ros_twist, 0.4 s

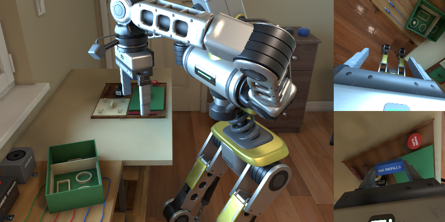R 76 -714 84, 0 -1 -100, -81 59 -1, 73. L 382 131 368, 0 0 -100, 0 -100 0, 110. Base. Camera 612 793 698, -38 -80 -46, -90 43 -2

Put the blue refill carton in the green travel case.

right_twist: {linear: {x: 0.144, y: 0.185, z: 0.051}, angular: {x: 0.02, y: -0.01, z: -0.31}}
right_gripper: {position: 0.063}
left_twist: {linear: {x: 0.000, y: 0.000, z: 0.000}, angular: {x: 0.00, y: 0.00, z: 0.00}}
left_gripper: {position: 0.110}
cmd_vel: {linear: {x: 0.000, y: 0.000}, angular: {z: 0.000}}
